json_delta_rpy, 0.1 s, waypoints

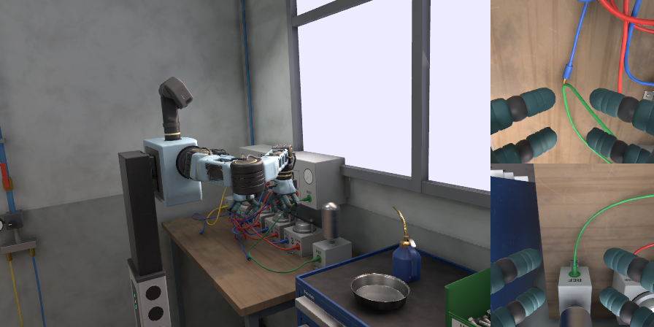R 349 -316 250, -2 0 -100, 0 100 0, 46, tips 19 -31 115, 19 31 115, -19 31 115, -19 -31 115. L 313 -51 174, -1 0 -100, 100 5 -1, 23, tips 19 20 109, 19 -20 109, -19 -20 109, -19 19 109. Base. Camera -325 -1436 674, 42 89 -17, 90 -44 -7

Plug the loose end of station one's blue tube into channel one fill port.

{"right": {"position": {"x": 0.1, "y": 1.6, "z": 0.2}, "rotation": {"roll": -0.3, "pitch": 0.0, "yaw": -0.1}, "thumb": {"thumb_x": 0.0, "thumb_y": -0.2, "thumb_z": 0.1}, "index": {"index_x": 0.0, "index_y": -0.4, "index_z": -0.4}, "middle": {"middle_x": 0.0, "middle_y": 0.7, "middle_z": 0.1}, "ring": {"ring_x": 0.0, "ring_y": 0.2, "ring_z": -0.4}}, "left": {"position": {"x": -4.7, "y": -17.4, "z": -92.9}, "rotation": {"roll": -0.2, "pitch": -0.1, "yaw": -9.8}, "thumb": {"thumb_x": 0.0, "thumb_y": 0.1, "thumb_z": -0.4}, "index": {"index_x": 0.0, "index_y": -0.5, "index_z": 0.3}, "middle": {"middle_x": 0.0, "middle_y": -0.4, "middle_z": 0.2}, "ring": {"ring_x": 0.0, "ring_y": -0.1, "ring_z": 0.0}}, "base": {"forward": 1.0, "left": 0.0, "turn_left": 0.0}}
